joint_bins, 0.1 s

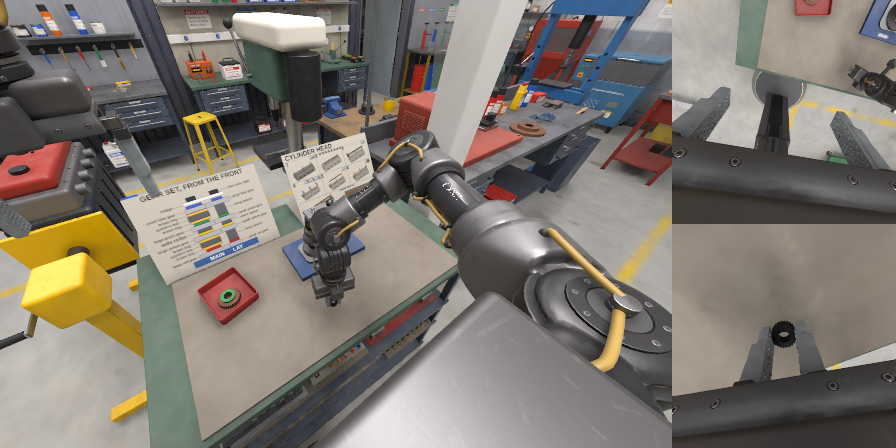R joints 87 34 -123 111 -57 -15 0, 433 -257 58, 0 0 -100, -29 -96 0, 24. L joints 160 -2 -138 96 -30 65 -167, 455 56 554, 0 0 -100, 0 -100 0, 110. Torso joints 922. Base. Head -35 43. Camera 119 -48 723, 60 -42 -68, -57 -82 0

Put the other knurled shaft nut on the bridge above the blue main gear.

140 129 127 129 126 139 96 0 127 128 128 129 128 127 128 255 130 128 128 128 128 128
